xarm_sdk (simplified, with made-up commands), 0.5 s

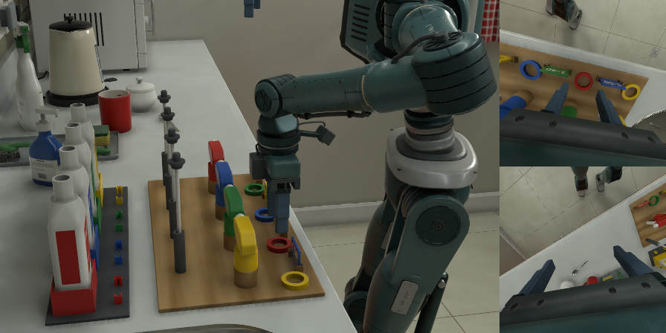R 371 -190 317, 0 0 -100, 0 100 0, 110. L 255 363 65, 0 0 -100, -31 95 0, 52. Base. Camera 166 1354 569, 13 -91 -38, -99 -14 0
right.set_servo_cartesian([370.6, -190.1, 317.2, 180.0, 0.0, 180.0])
right.set_gripper_position(850)
left.set_servo_cartesian([255.5, 363.2, 64.9, 179.9, -0.2, -162.2])
left.set_gripper_position(401)
base.move(0.0, 0.0, 0.0)

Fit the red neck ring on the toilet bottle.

left.set_servo_cartesian([256.3, 365.3, 23.4, 179.9, -0.2, -162.2])
